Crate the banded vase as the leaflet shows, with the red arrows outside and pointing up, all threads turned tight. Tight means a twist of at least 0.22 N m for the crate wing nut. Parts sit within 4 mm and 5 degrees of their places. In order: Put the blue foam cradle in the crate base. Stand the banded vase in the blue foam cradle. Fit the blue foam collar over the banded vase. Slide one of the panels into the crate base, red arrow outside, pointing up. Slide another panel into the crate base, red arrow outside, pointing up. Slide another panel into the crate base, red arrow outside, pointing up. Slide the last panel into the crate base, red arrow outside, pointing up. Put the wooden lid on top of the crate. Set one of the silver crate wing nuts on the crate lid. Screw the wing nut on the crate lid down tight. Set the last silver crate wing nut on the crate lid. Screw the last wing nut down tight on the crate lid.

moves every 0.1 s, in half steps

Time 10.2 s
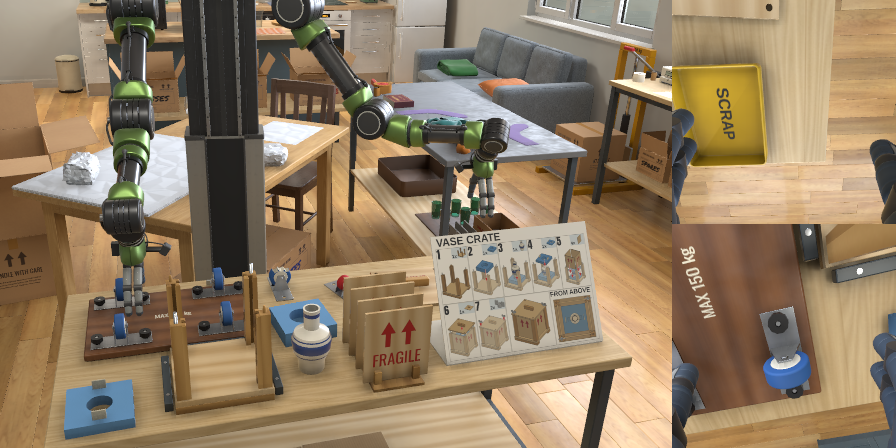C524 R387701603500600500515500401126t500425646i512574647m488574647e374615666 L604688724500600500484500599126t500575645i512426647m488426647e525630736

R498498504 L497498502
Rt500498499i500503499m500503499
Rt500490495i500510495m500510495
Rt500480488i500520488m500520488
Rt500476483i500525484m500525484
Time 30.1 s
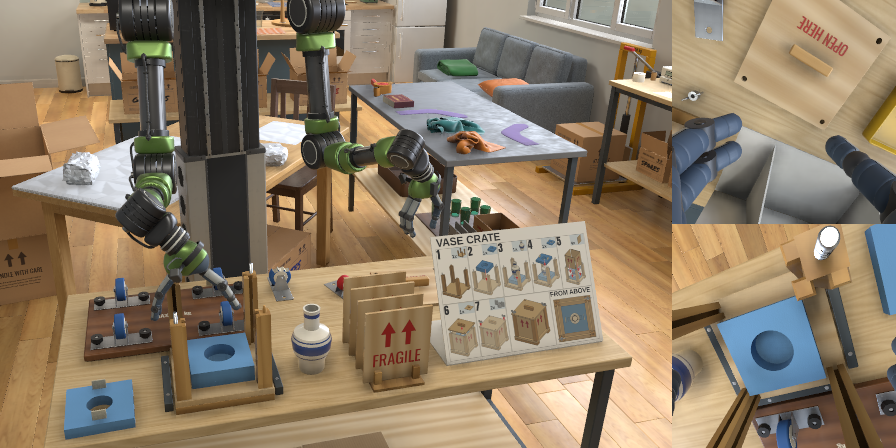C524 R428687564513599497401513499126t500415639i512584641m488583641e390645650 L554683664500600501583499556063t500540646i512461646m488461646e490649722

R469398479544534484500 L392498380498576501500
R460408484551538484500 L392500380498576501500
R451424487556542485500 L392500380498576501500
R433452488559546486500 L393500377498574501500
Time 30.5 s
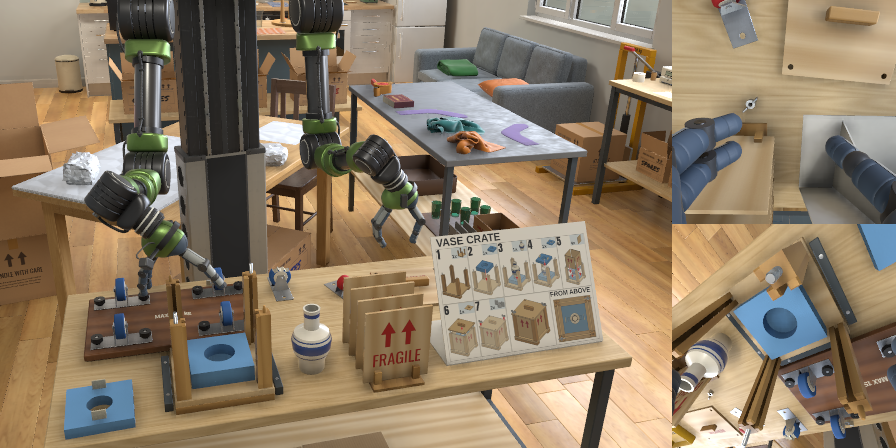C524 R423672561523595519404518523126t500415639i512584641m488583641e387640639 L537683645501600501599499516063t500540646i512461646m488461646e488649719

R422480490558550489500 L393498377498572501500
R412508492553552492500 L393498377498572501500
R405530493548552495500 L393498377498570501500
R405546496542550496500 L393498377498568504500
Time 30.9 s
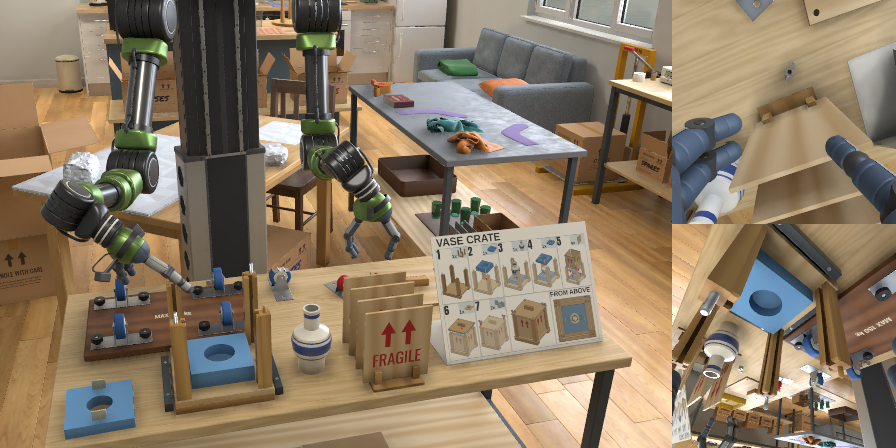C524 R410671559536585539416511554126t500415639i512584641m488583641e381637633 L520683625501600501597499476063t500540646i512461646m488461646e487648711

R407556499536548498500 L394500379498566504500
R419558504530542499500 L394500379498564504500
R431556506522534501500 L396504378498560501500
R451548508514524501500 L398512381498556501500
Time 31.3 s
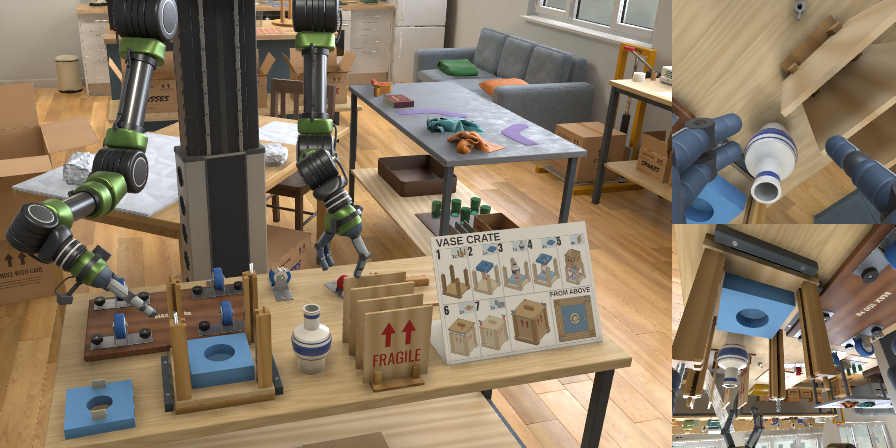C524 R397679559547577544431501572126t500415639i512584641m488583641e375636632 L505683607500600501585500447063t500540646i512461646m488461646e485645699

R467540508508516502500 L405522389498552501500
R482526506 L425534412498542501500
L447540438498532501500
R500502504500500500500 L474532467
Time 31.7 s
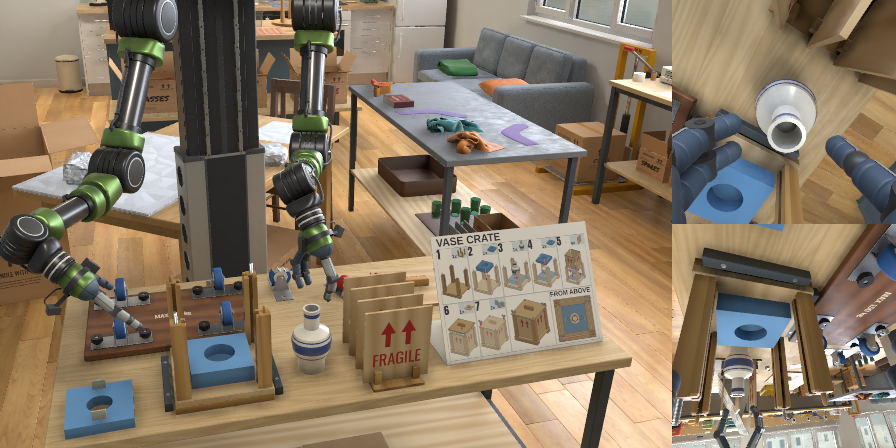C524 R392685559550575543438497578126t500415639i512584641m488583641e373636633 L489688589501600501565500424063t500540646i512461646m488461646e482640688

L489518485
L498504497
hold
R499498503 L501498502498500501500
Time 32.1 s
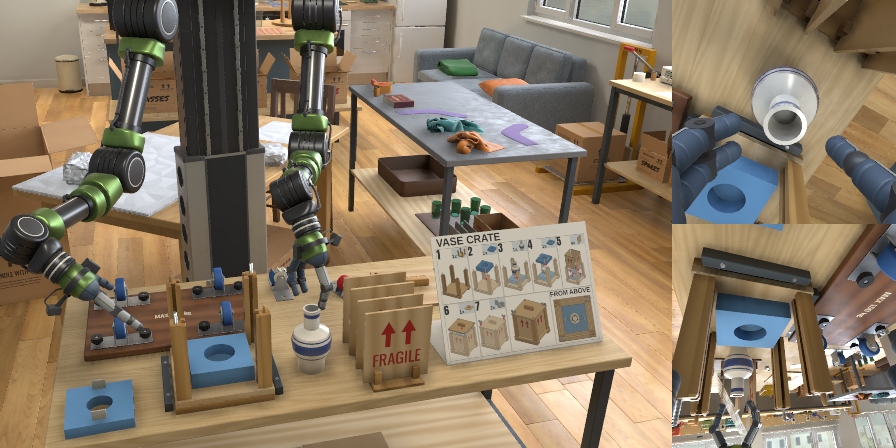C524 R392685559550575543437497578126t500415639i512584641m488583641e373636633 L488691587500600501563500422063t500540646i512461646m488461646e481639687

hold
L502510503t500495500i500505500m500505500
L505530504
L506548506498500501500t500495500i500505500m500505500
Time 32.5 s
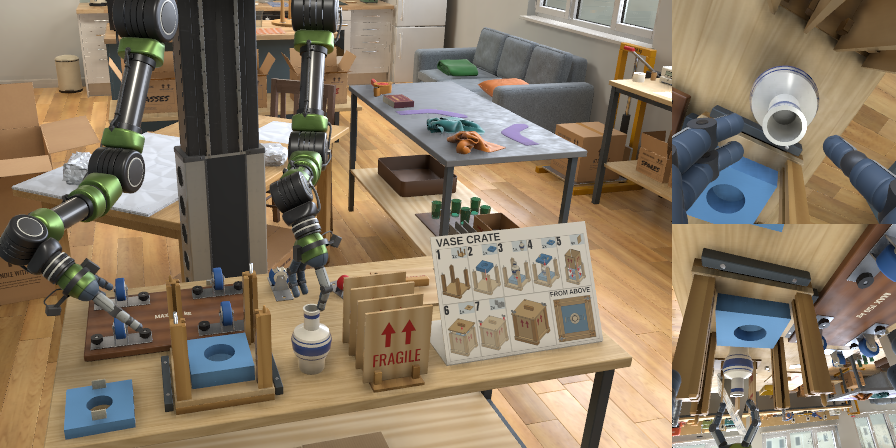C524 R392685559550575543437497578126t500415639i512584641m488583641e373636633 L488692587500600500562500422057t500537646i512463646m488463646e481640687

L505556504t500495500i500505500m500505500
L505552504t500495500i500505500m500505500
L502544503t500495500i500505500m500505500
L502530503t500495500i500505500m500505500
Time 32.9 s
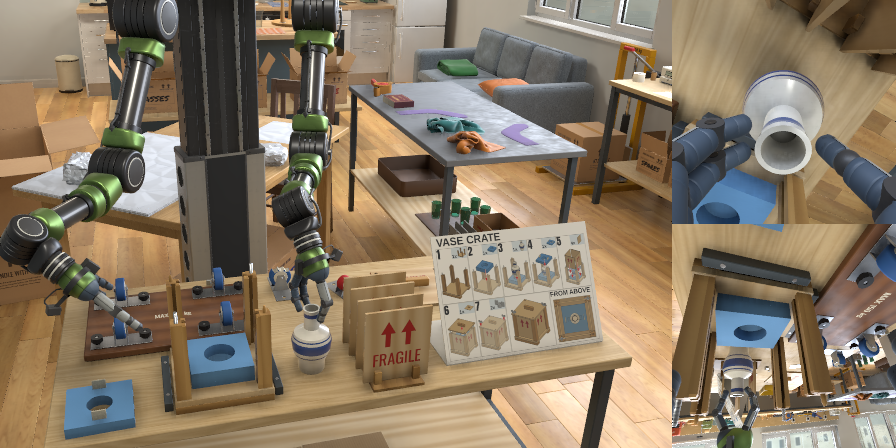C524 R392685559550575543437497578126t500415639i512584641m488583641e373636633 L489700587500600500562500422048t500533646i512468647m488468647e482640688

Lt500495500i500505500m500505500
Lt500494500i500505500m500505500
Lt500494500i500505500m500505500
Lt500494500i500505500m500505500
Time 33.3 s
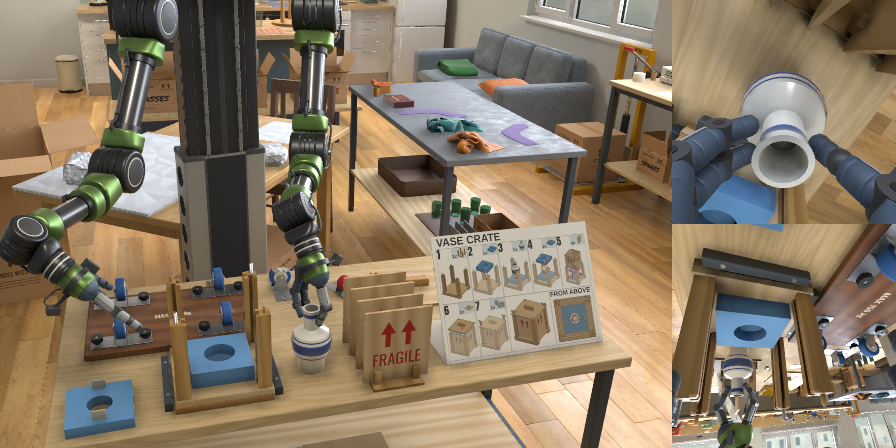C524 R392685559550575543437497578126t500415639i512584641m488583641e373636633 L489703587500600499562500422035t500526646i512474646m488474646e482640688

Lt500500499i500505500m500505500
Lt500501500i500505500m500501500
Lt500495499i500502500m500502500
Lt500488497i500504499m500505499
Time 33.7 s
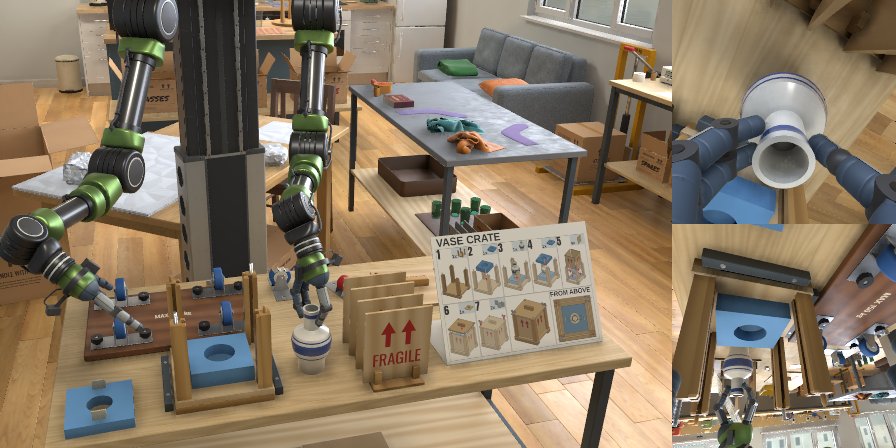C524 R392685559550575543437497578126t500415639i512584641m488583641e373636633 L489703587500600499562500422032t500526646i512478647m488476647e482640688

L501500502t500483494i500507497m500509497
Lt500487496m500508497
Li500509497m500509497
L500496504m500510497
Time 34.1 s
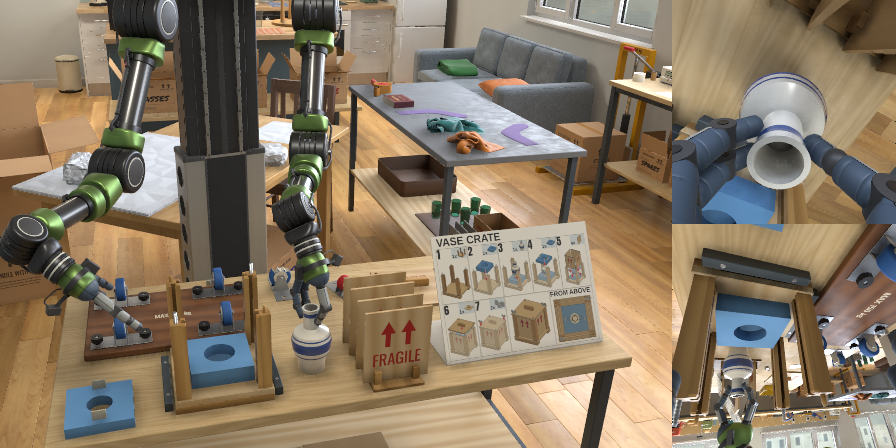C524 R392685559550575543437497578126t500415639i512584641m488583641e373636633 L489703587500600499562500422029t500522645i512476646m488476646e482640687

R499508498498502504500 L500486504
R494518494493506509500 L498470504500502500500
R490534487488510514500 L482446497500504500500t500487496i500510497m500511497
R484546481483514522500 L463424492500508500500t500486496i500512497m500512497
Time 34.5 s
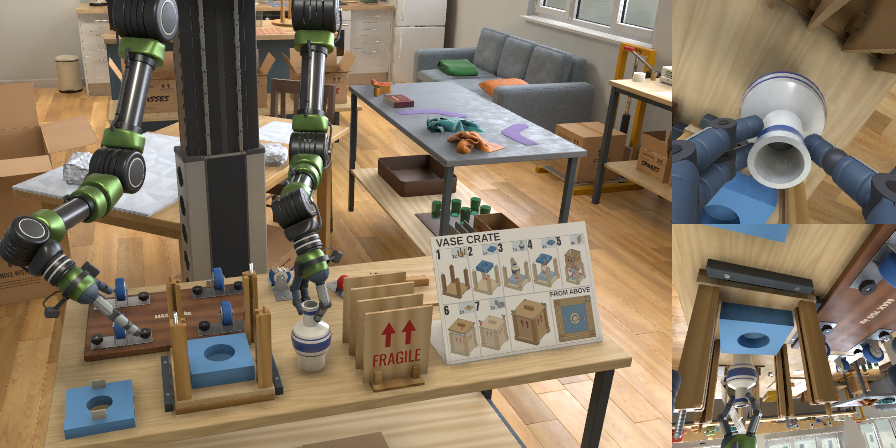C524 R391687558549577541439497579126t500415639i512584641m488583641e373637634 L488701587500600500562500422029t500523645i512477646m488476646e481640688

R483558475478518529500 L436406486500514500500t500485495m500513496
R478568471474522539500 L414396481500522500500
R479576468471524545500 L394400477500528500500
R478580467468526549500 L381410475500530500500
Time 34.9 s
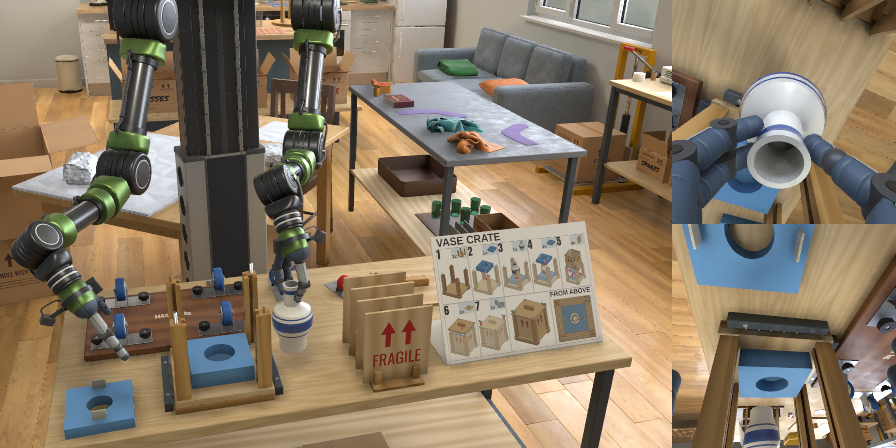C524 R388699553537590525449497586126t500415639i512584641m488583641e376640639 L476685583500600500554500416029t500522645i512477647m488476646e478638684

R478580467471526549500 L370434472500532500500
R478578467473526548500 L363458469500532500500
R479570468477522544500 L362492470501530502500
R484562472483518538500 L367514471501528502500
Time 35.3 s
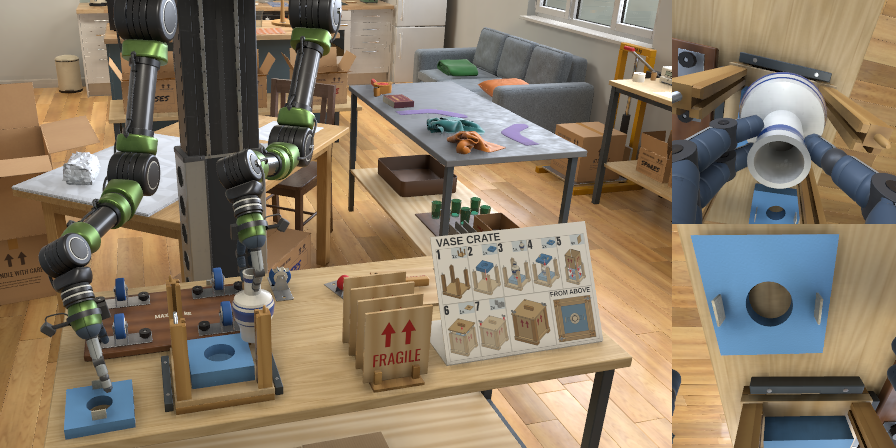C524 R384711547517598509461499592126t500415639i512584641m488583641e380642644 L457678579500600500540500408029t500522645i512477647m488476646e470633678

R487550478487514529500 L390526479500522500500
R491536484491510519500 L416524484500516500500
R495520491494506513500 L451514492
hold
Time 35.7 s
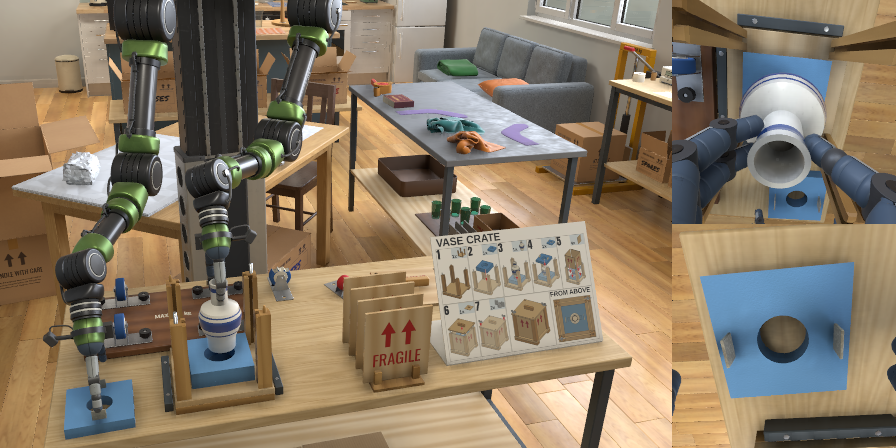C524 R381720543501600501469500595126t500415639i512584641m488583641e382642643 L439682574501600501528500404029t500522645i512477647m488476646e463628673

R501500502
L500498504
hold
hold
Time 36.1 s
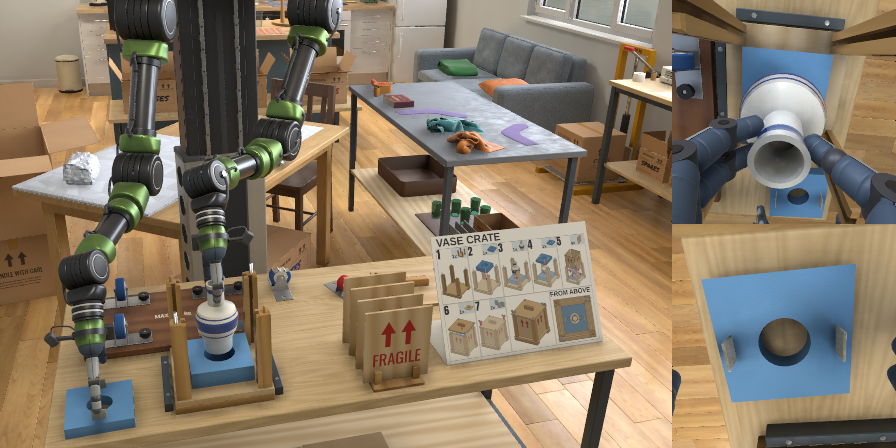C524 R381720542500600500469500595126t500415639i512584641m488583641e382642643 L438682574500600500528500404029t500522645i512477647m488476646e463627673

hold
hold
R502498503 L505496504i500513496
hold
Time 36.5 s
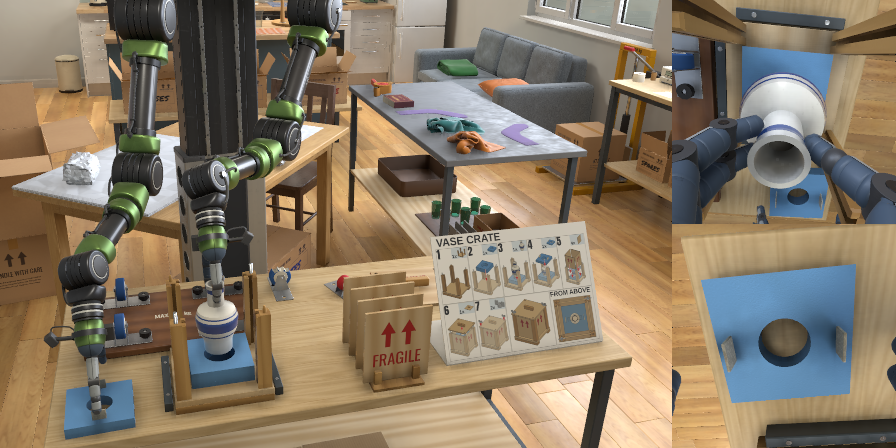C524 R381720542500600500469500595126t500415639i512584641m488583641e382642643 L438682574500600500528500404029t500522645i512477647m488476646e463627673

hold
hold
L502496503
hold
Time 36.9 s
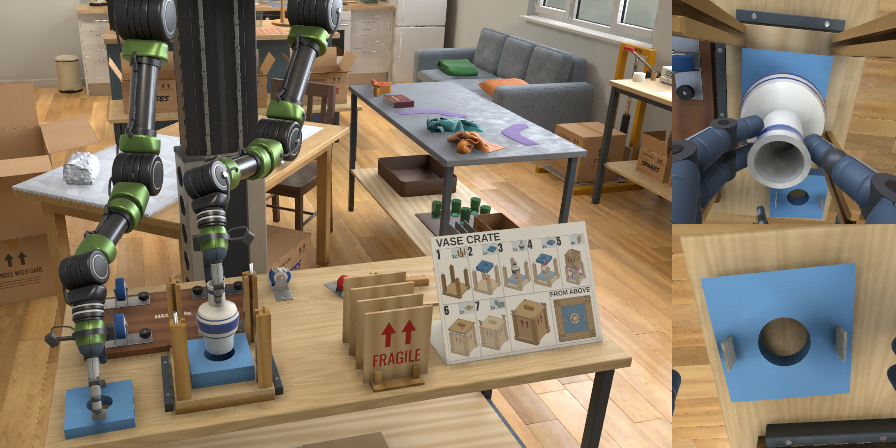C524 R381720542500600500469500595126t500415639i512584641m488583641e382642643 L439682574500600500528500404029t500522645i512477647m488476646e463628673

hold
R502496503 L502498503
L502502503
L499506503
L499510503
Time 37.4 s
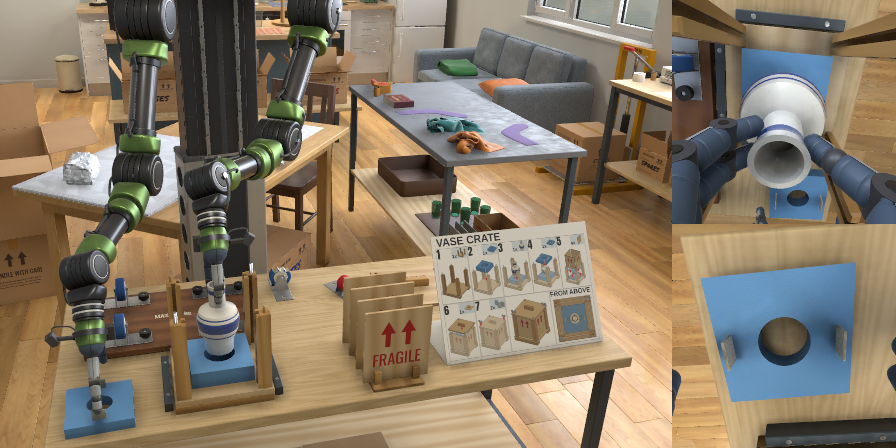C524 R381720542500600500469500595126t500415639i512584641m488583641e382642643 L439683574500600501528500404029t500522645i512477647m488476646e463628673

L499510503
L499512503
L499512503
L499512503
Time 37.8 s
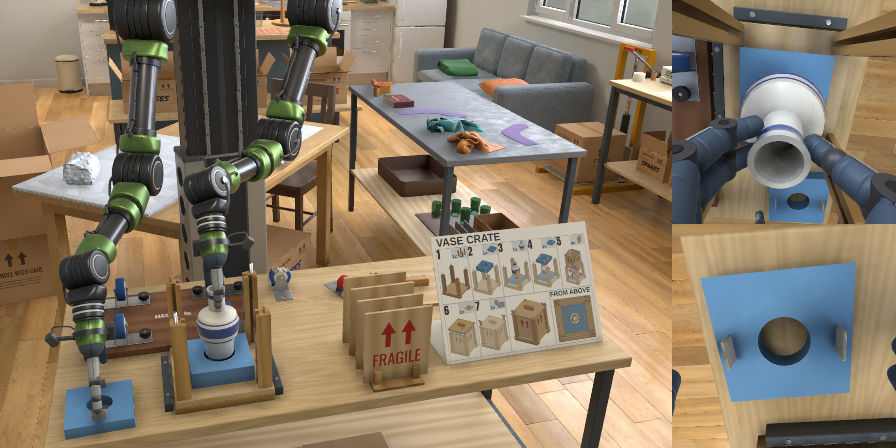C524 R381720542500600500469500595126t500415639i512584641m488583641e382642643 L438686574500600501528500404029t500522645i512477647m488476646e463627672

L499510503499500503500t500486496
L501510502
L502510503
L502512503
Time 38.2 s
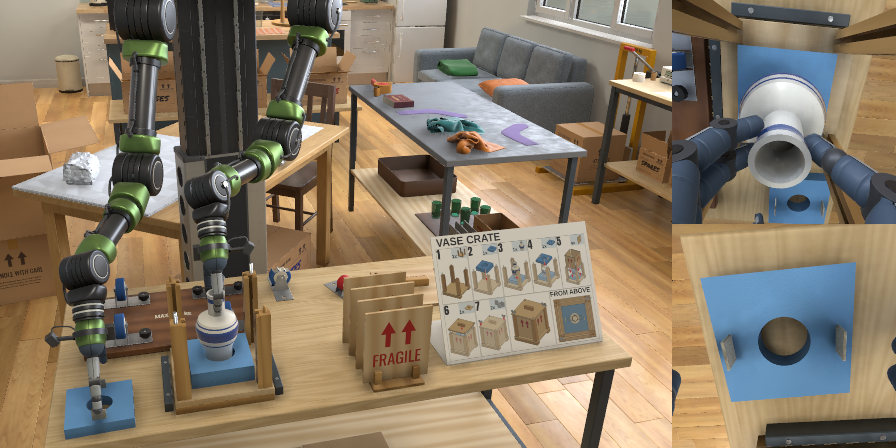C524 R381720542500600500469500595126t500415639i512584641m488583641e382642643 L438688574499600500528501404029t500523645i512477647m488476646e463627672

L502512503
L502512503
L502510503
L500510504
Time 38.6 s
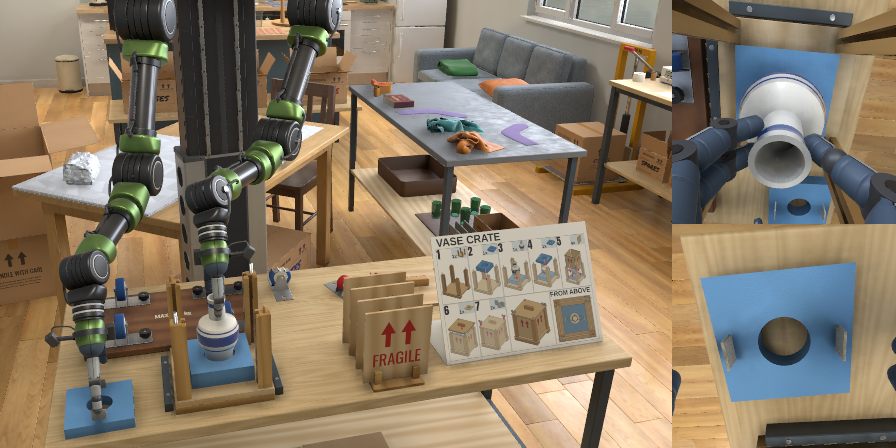C524 R381720542500600500469500595126t500415639i512584641m488583641e382642643 L438690574499600500528501404029t500523645i512477647m488476646e463627672

L500512504
L499510503
hold
hold
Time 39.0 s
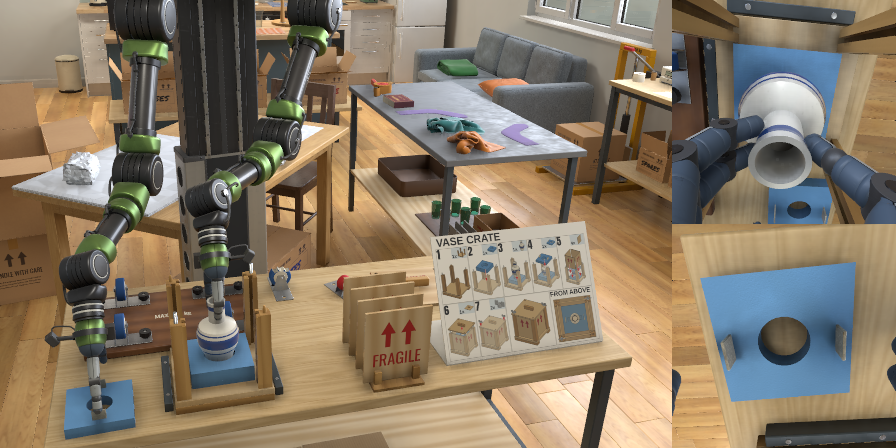C524 R381720542500600500469500595126t500415639i512584641m488583641e382642643 L438692574499600500528500404029t500523645i512477646m488476646e463627672

hold
L501496502
hold
hold
hold
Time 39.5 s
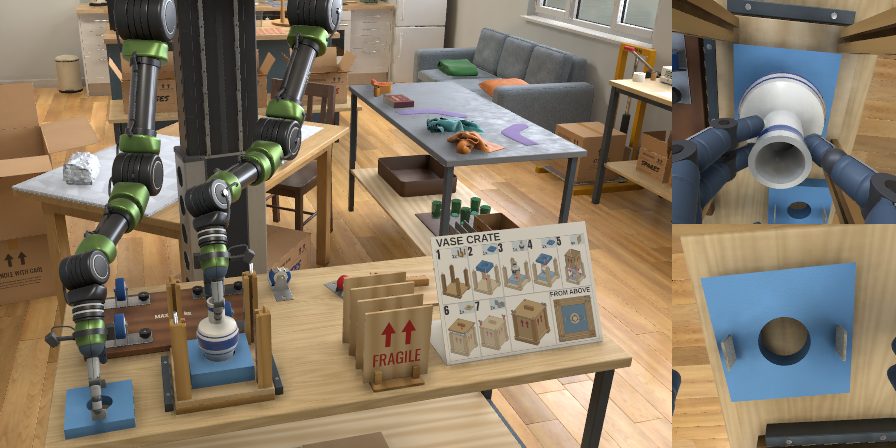C524 R381720542500600500469500595126t500415639i512584641m488583641e382642643 L438692574499600500528501404029t500523645i512477646m488476646e463627672

hold
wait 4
R499520503 L502502503t500491498i500509498m500509498
R497542502 L503504505t500498500i500502500m500502500
R497560502 Lt500501500i500499500m500499500
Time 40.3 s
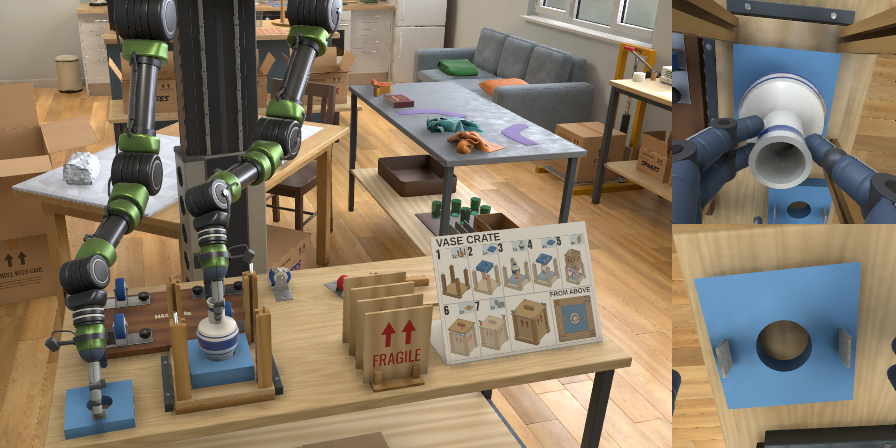C524 R381724543500600500469500595126t500415639i512584641m488583641e382642642 L438692574499600500528500404030t500524646i512477647m488476647e463627672

R497564502 L503502505t500502500i500497500m500498500
R498554501 L502488503t500503500i500496500m500496500
R499542503 L503468505t500506500i500494500m500494500
R501524502 L509436516t500513500i500490500m500489500
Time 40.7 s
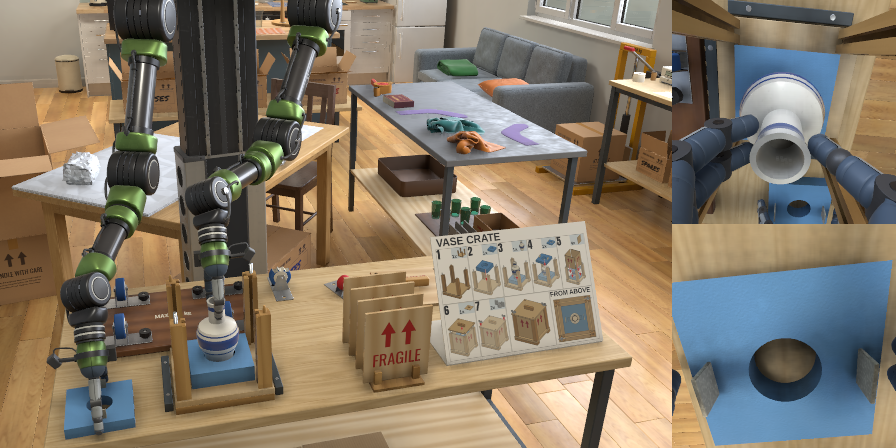C524 R381732542500600500469500595126t500415639i512584641m488583641e381639637 L438691574499600500528501404037t500527646i512473647m488472647e463627672

L520412530t500511500i500491500m500492500
L541398557t500507500
L561396580
L577410603
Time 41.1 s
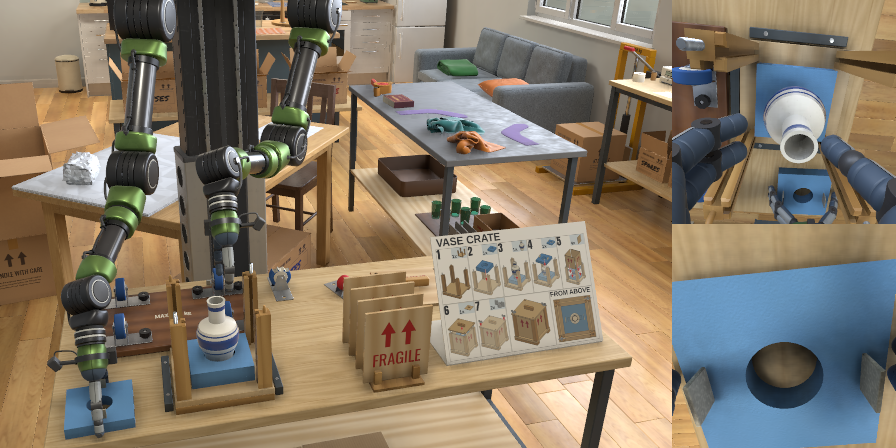C524 R381734542500600500469500595126t500415639i512584641m488583641e381639636 L445675582499600500528500404055t500537646i512465647m488465647e466633679

L589430617
L594460624
L593484622
L579500607
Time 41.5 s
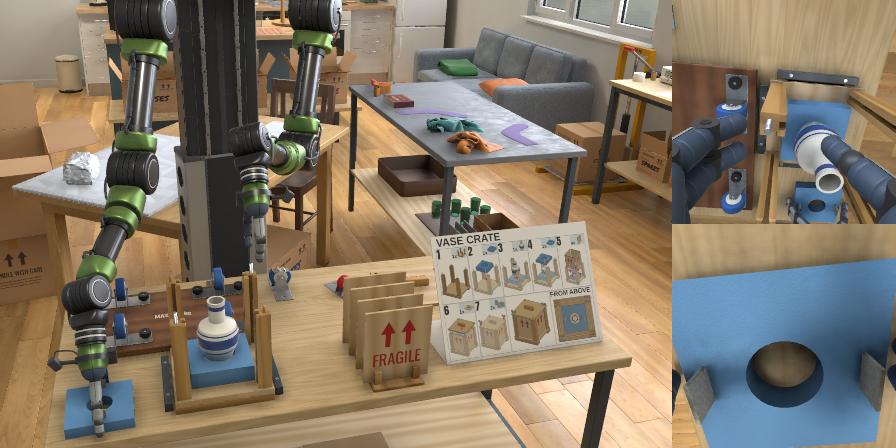C524 R381734542500600500469500595126t500415639i512584641m488583641e381639636 L457668599499600499528500404055t500537646i512464647m488465647e474643695

L563506584
L539506554
hold
hold
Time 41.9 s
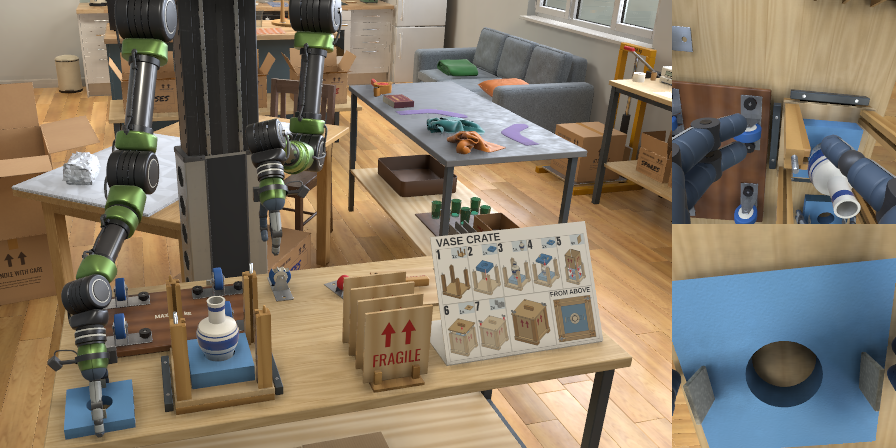C524 R381734542500600500469500595126t500415639i512584641m488583641e381639636 L465669610499600500528500404055t500537646i512464647m488465647e478646705

L502500503
hold
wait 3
R502496503
R502496503
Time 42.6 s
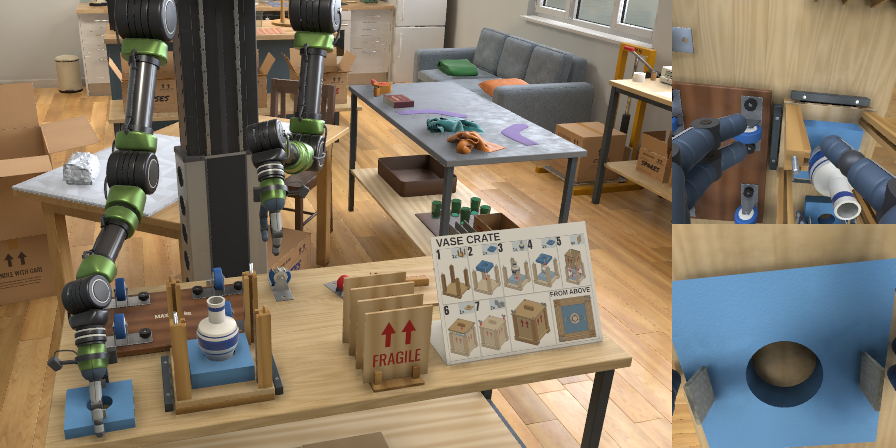C524 R381734542500600500469500595126t500415639i512584641m488583641e381639636 L465669610499600500528501404055t500537646i512464647m488465647e478646705

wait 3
Rt500503502i500495503m500494503
hold
Rt500503502i500495503
Rt500503503i500495503m500496503
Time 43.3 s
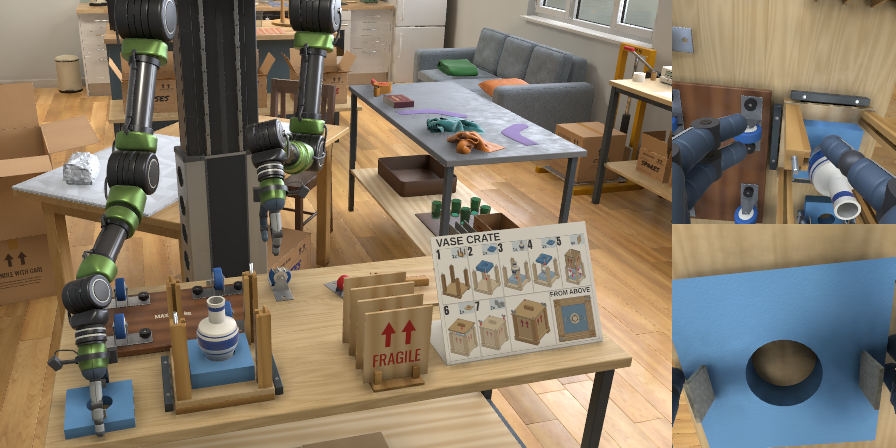C524 R381734542500600500469500595126t500417641i512579644m488579644e381639636 L465669610499600500528501404055t500537646i512464647m488465647e478646705

Rt500503502i500495503m500497502
Rt500505503i500495502m500497502
Rt500508503i500495502m500494502
Rt500502501i500499500
Rm500499500
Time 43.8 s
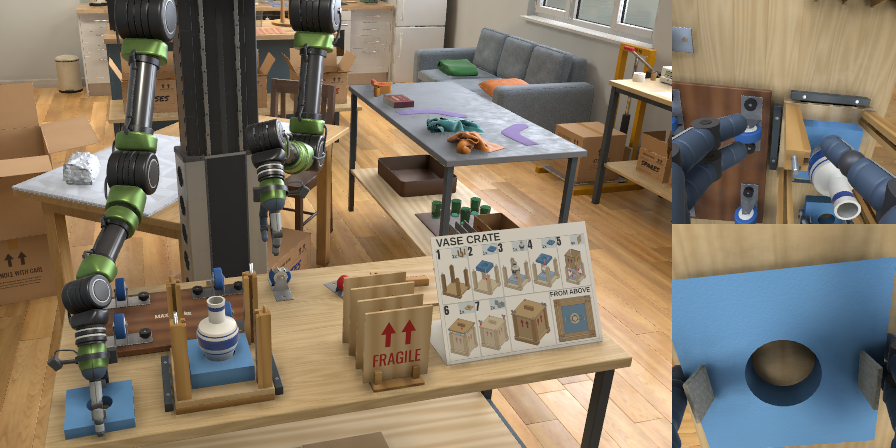C524 R381734542500600500469500595126t500422644i512575646m488574646e381639636 L465669610499600500528501404055t500537646i512464647m488465647e478646705

Rt500504502i500497501m500498501
Rt500507503m500497501
Rt500508503i500495502m500495502
Rt500507503m500494502
Ri500495503
Rm500494502
Ri500495502m500495502
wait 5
R499500503
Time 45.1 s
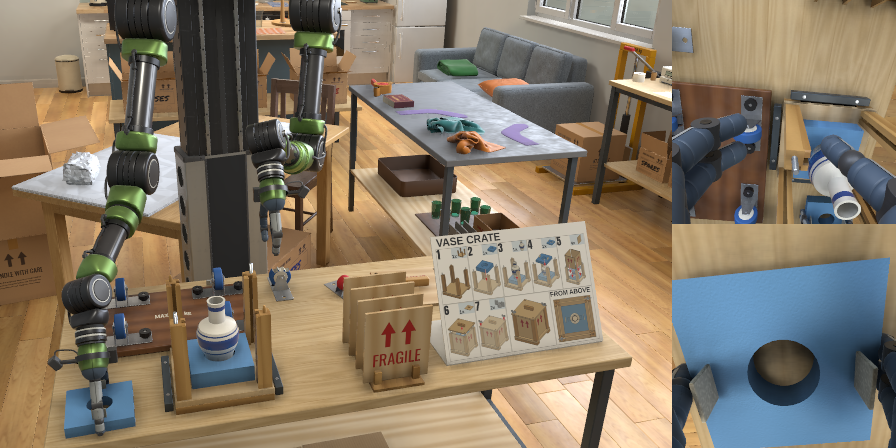C524 R381734542500600500469500595126t500426646i512571647m488571647e381639637 L465669610499600500528501404055t500537646i512464647m488465647e478646705

hold
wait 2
R501484502t500504502i500496501m500496501 Lt500491500i500508500m500508500
R502466503500498500500 Lt500498500i500501500m500501500
R508432505500490500500 Lt500493498i500505499m500505499
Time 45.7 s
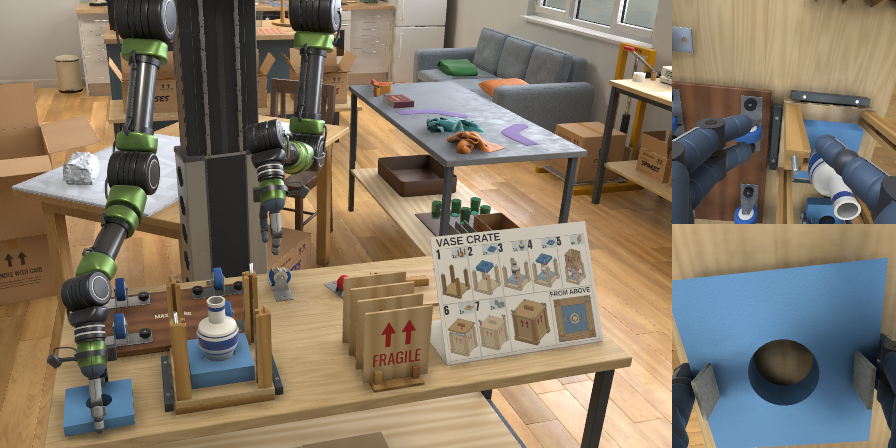C524 R381731542500600500468500595126t500427646i512570648m488570648e381639637 L465669609499600500528501404048t500533646i512468647m488468647e478646705

R513400511500480500500i500498501 Lt500494500i500505500m500505500
R520368514500464500500 Lt500495500i500505500m500505500
R527350519500450500500 Lt500496500i500504500m500504500
R530338519500440500500 Lt500497500i500505500m500505500
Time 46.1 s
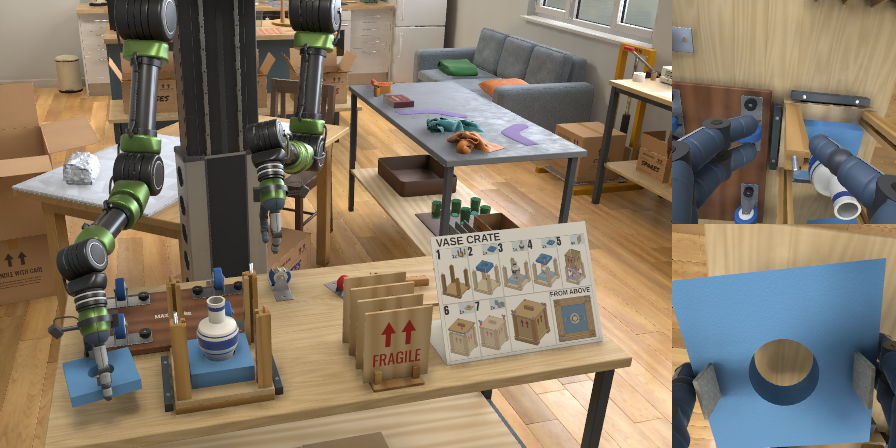C524 R384711544500600500450500587125t500427647i512570648m488569648e382643645 L465669610499600500528501404037t500527645i512472647m488473646e478646705

R533334520500432500500 Lt500496499i500503500m500503500
R535336521502428499500i500497501 Lt500490498i500507499m500507499
R542338524502424499500 Lt500498500i500501500m500501500
R559348533502422499500 Lt500494499i500505499m500505499
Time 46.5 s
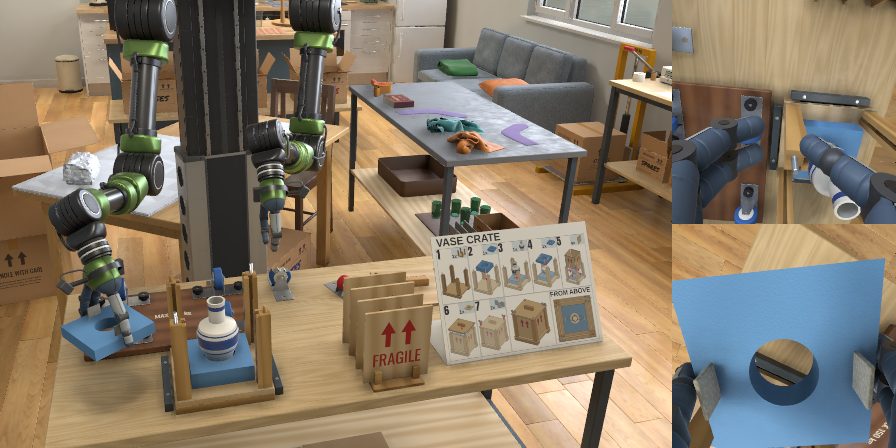C524 R390685547500600499421500561124t500428647i512569648m488569648e382643645 L465669609499600500528501404027t500521644i512477646m488477646e478646705

R578364547502420499500 Lt500504501i500499500m500499500
R604394559502420499500 Lm500499501
R625426570502422499500m500497501 Li500498501m500498501
R639460578502424499500
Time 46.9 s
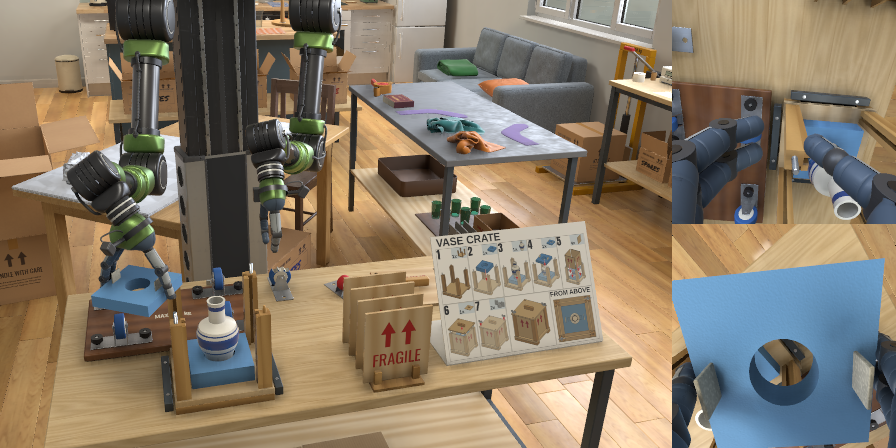C524 R403670555500600499404500527124t500428647i512569648m488569648e385642642 L465669610499600500528501404030t500524645i512477646m488477647e478646705

R645484582502426499500
R645502582502432499500
R641510577502438499500
R618514567502450499500
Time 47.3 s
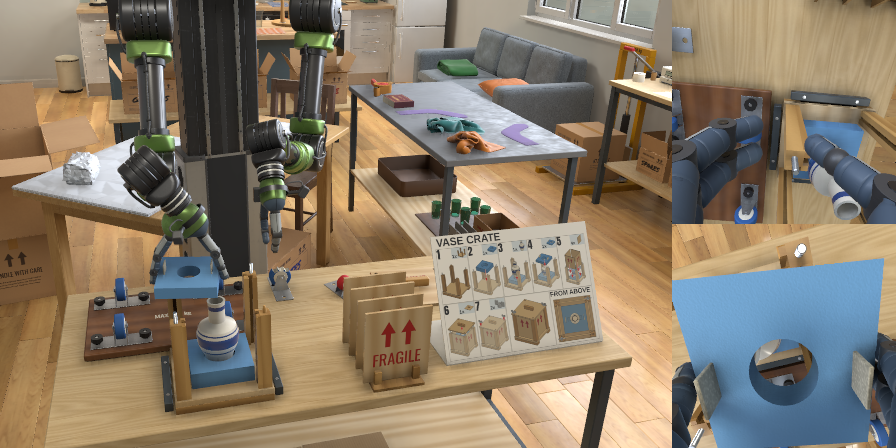C524 R429669569500600500401500485124t500428647i512569648m488568648e392643645 L465669610499600500528501404031t500524645i512476647m488477647e478646705

R591514553502464499500i500498500
R557510534500478500500
hold
R510502508
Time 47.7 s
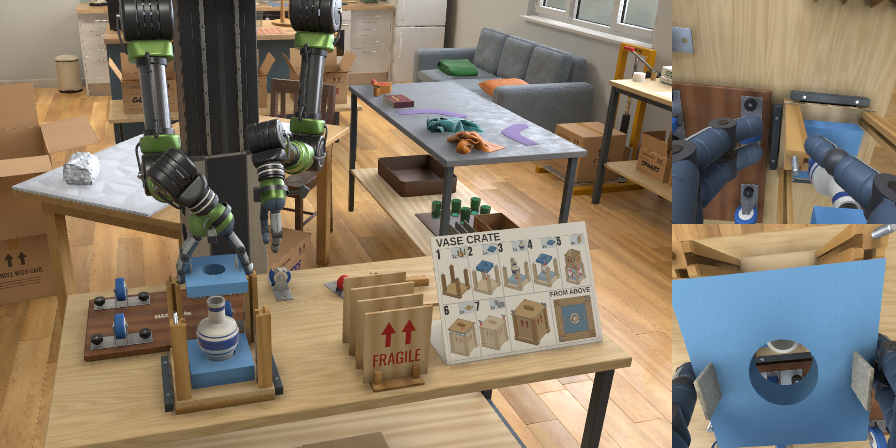C524 R438671574499600500404499472123t500428647i512568648m488568648e396643647 L465669610499600500528501404031t500524645i512476647m488477647e478646705

R502500503501500497500
hold
hold
R499498503500500500500
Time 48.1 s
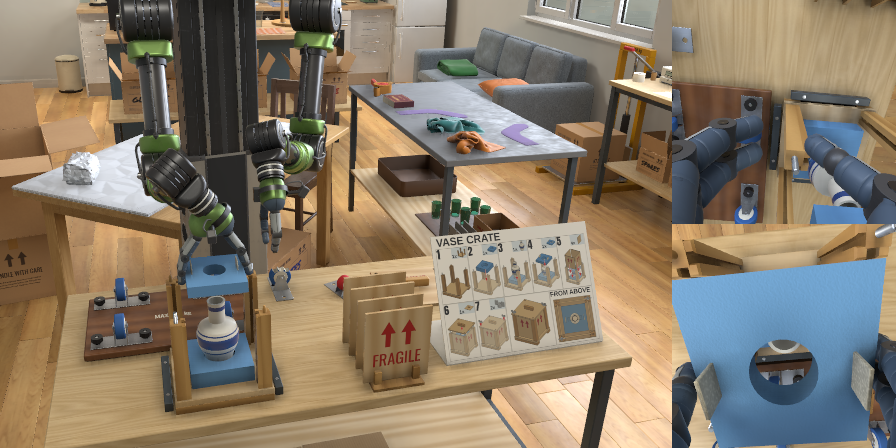C524 R438671574500600500404500472123t500428647i512568648m488568648e396643647 L465669610499600500528501404031t500524645i512476647m488477647e478646705

R499510503
R501530502500500500500
R501558502501500497500
R501584502
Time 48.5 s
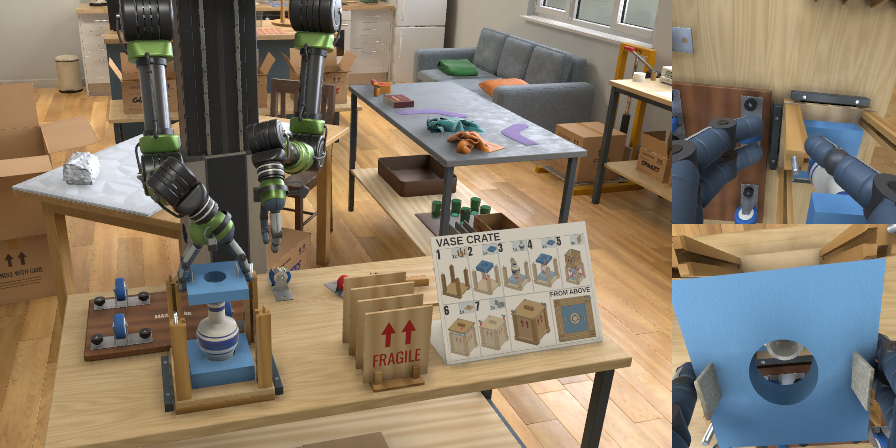C524 R438677574501600501404501472123t500428647i512568648m488568648e395643648 L465669610499600500528501404031t500524645i512476647m488477647e478646705

R499594503
R499586503
R499568503
R499550503m500497501
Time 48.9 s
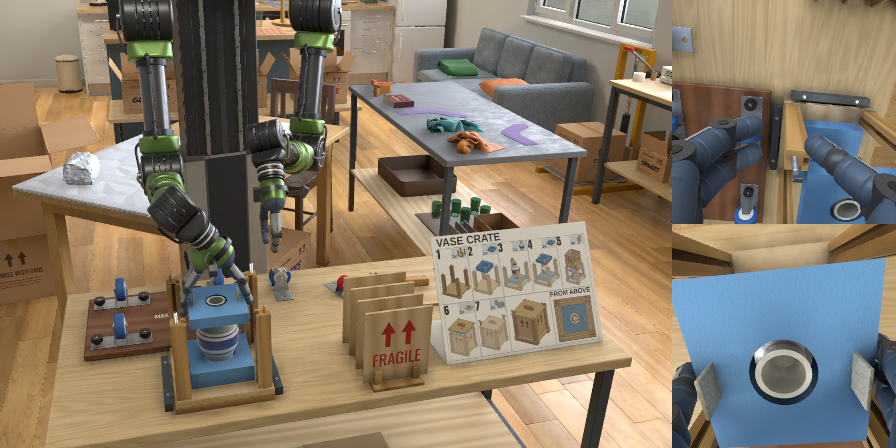C524 R438690574501600501404502472123t500428647i512568648m488568648e394644651 L465669610499600500528501404031t500524645i512476647m488477647e478646705

R500538504
R502532503
R502524503
hold
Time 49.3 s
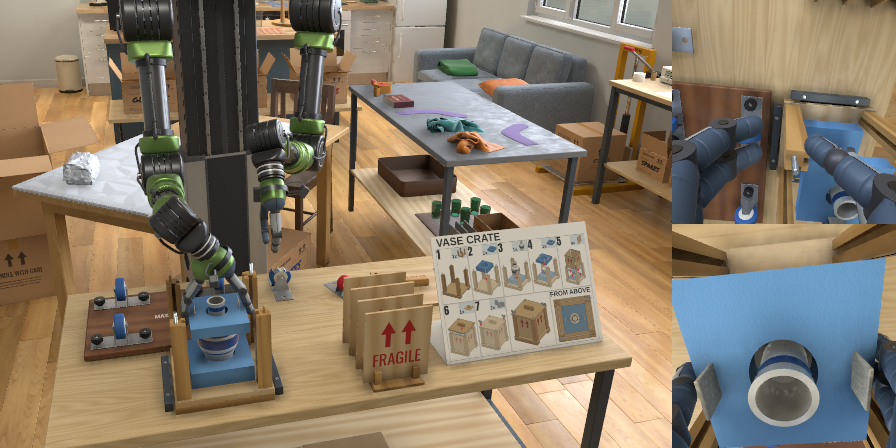C524 R438695574502600501404502472123t500428647i512568648m488568648e394645651 L465669610499600500528501404031t500524645i512476647m488477647e478646705

hold
Ri500498501
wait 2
Rt500501500i500499500m500499500
Rt500501500i500500499m500501500
Rt500498499i500502500m500502500
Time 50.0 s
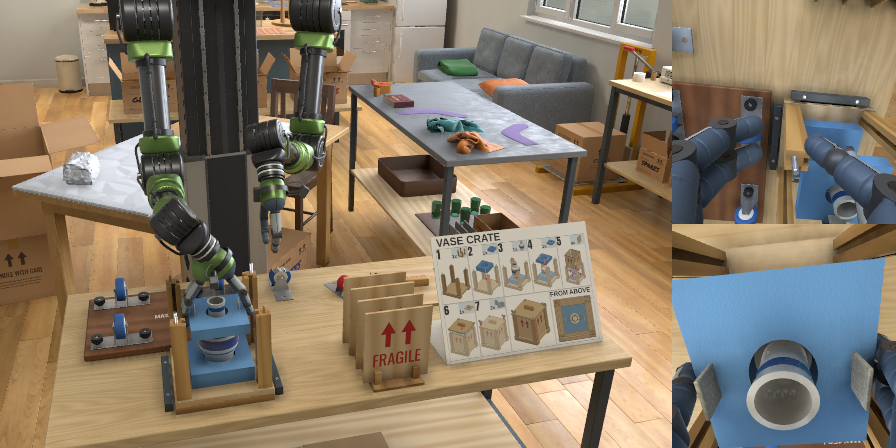C524 R438696574501600501404502472123t500428647i512568648m488568648e394645651 L465669610499600500528501404031t500524645i512476647m488477647e478646705

Rt500497499i500504500m500503500
Rt500495498i500505499m500504499
Rt500491495i500509495m500509495
Rt500492495i500510494m500510494
